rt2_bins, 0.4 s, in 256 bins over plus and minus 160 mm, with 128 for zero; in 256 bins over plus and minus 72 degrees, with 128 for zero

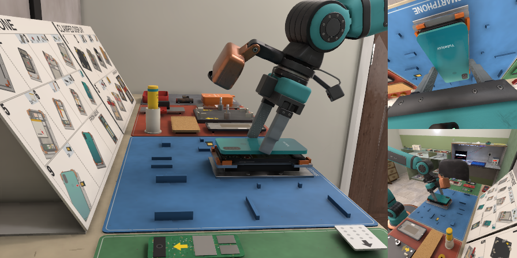R 571 83 58, 37 0 -93, -1 100 0, 76. Camera 751 679 240, -9 -96 -26, -100 8 3

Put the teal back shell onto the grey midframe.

0 128 128 125 128 128 128 87
